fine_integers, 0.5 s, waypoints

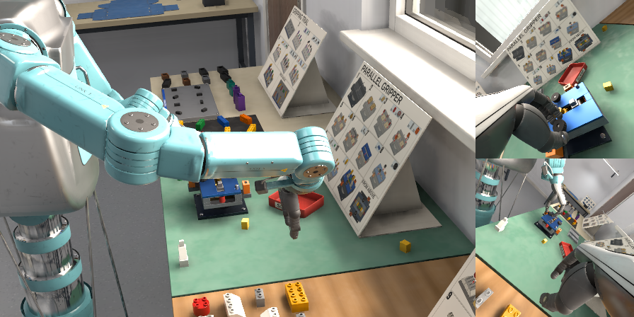R 524 -319 133, 0 0 -100, 2 100 0, 18, tips 15 24 124, 15 70 126, 6 43 74. L 384 32 89, 5 1 -100, -96 -27 -5, 23, tips 16 -28 124, 24 -66 125, 7 -66 126. Base. Camera 305 -1354 773, 11 90 -42, 99 -15 -6
52361,-31943,13333,-280,-31383,14,1824,1493,2353,12394,1513,7012,12561,612,4341,7433,38389,3193,8922,-24696,18706,-522,2279,1555,-2828,12429,2379,-6589,12510,675,-6625,12553,0,0,0

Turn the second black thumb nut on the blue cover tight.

52347,-31921,13303,-279,-31383,13,1802,1506,2333,12397,1498,6989,12559,573,4352,7385,38417,3149,8911,-23947,19674,-524,400,1638,-4145,12049,2292,-5965,12335,627,-5809,12263,-2,-2,3
